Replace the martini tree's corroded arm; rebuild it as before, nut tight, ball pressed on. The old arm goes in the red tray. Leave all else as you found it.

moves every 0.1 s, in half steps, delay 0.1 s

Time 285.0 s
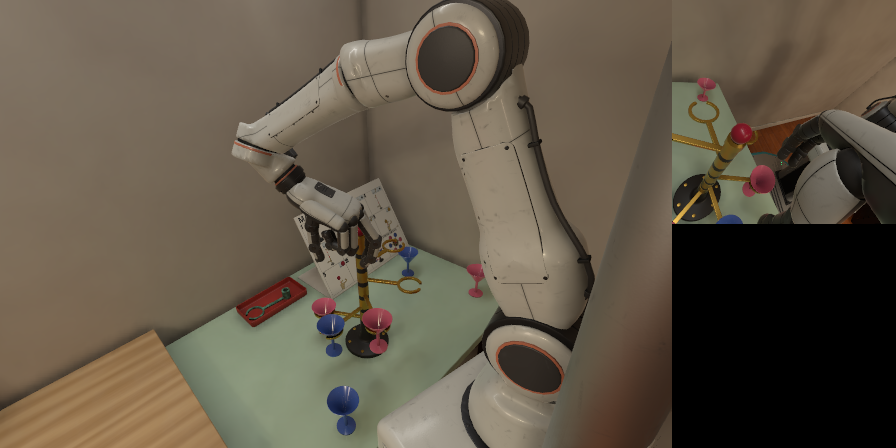C528 R493608409501600501597499477081t521515677i533617678m509617678r486557594l469555585e534508352

R491566428498488501500
R493568432498490501500
R494572434498490501500
R492574439498490501500
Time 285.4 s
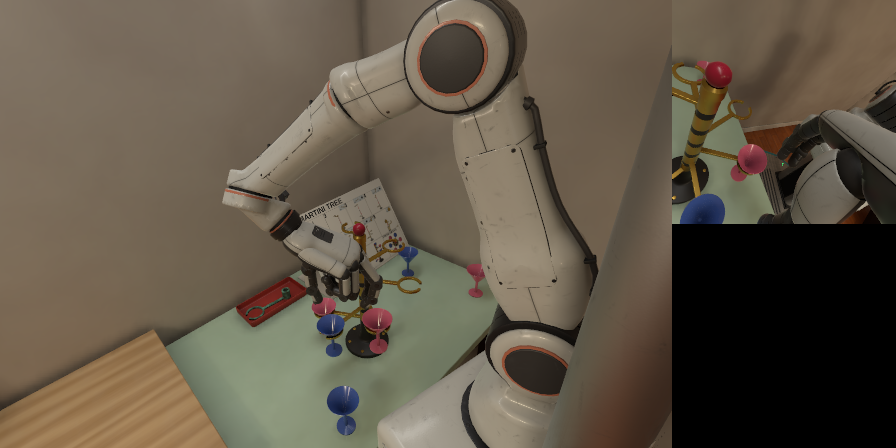C528 R491624394502600501599498485081t521515677i533617678m509617678r486557594l469555585e533507348

R494576443498490501500
R493580445496490502500
R495584449496488502500
R495584453498488501500
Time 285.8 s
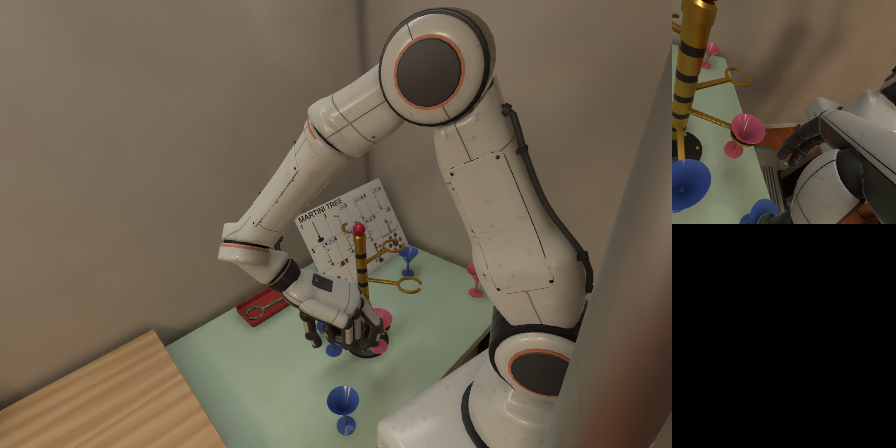C528 R489641381503600501600497493081t521515677i533617678m509617678r486557594l469555585e526509347

R497586457499490503500
R497582462497490504500
R498564474496492502500
R498544483498494501500
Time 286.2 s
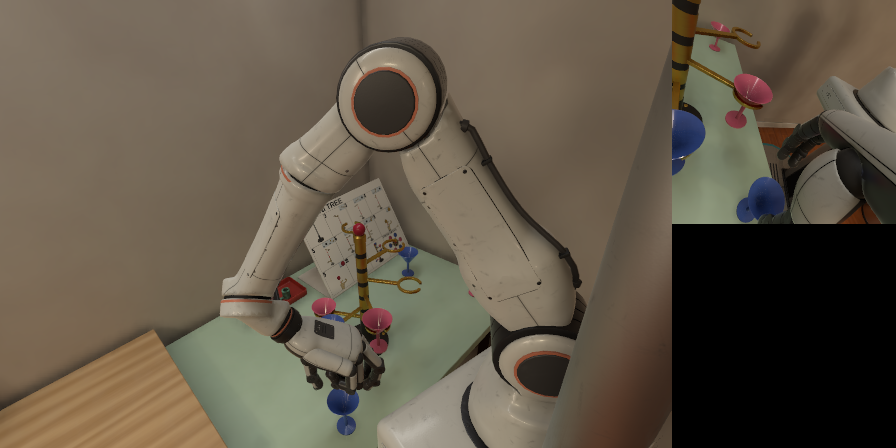C528 R488660372503600501600497501081t521515677i533617678m509617678r486557594l469555585e515515347

R500520491
hold
hold
hold
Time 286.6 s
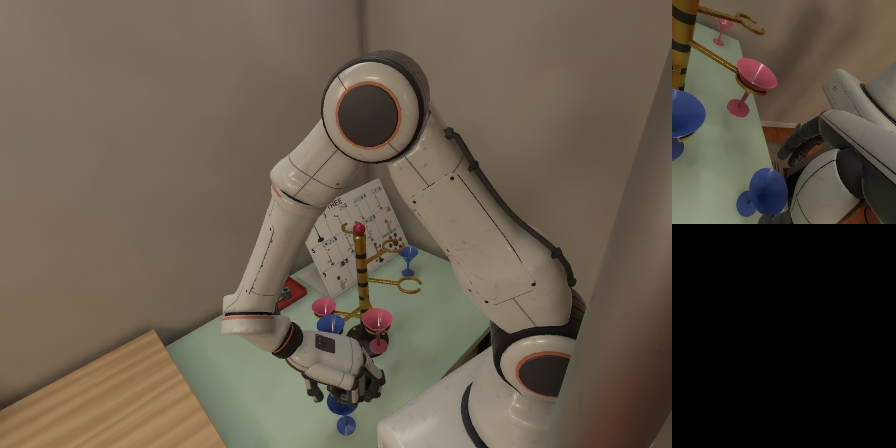C528 R488664371503600501600497503081t521515677i533617678m509617678r486557594l469555585e511517347

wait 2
R501498502
R502498504
hold
R503500501
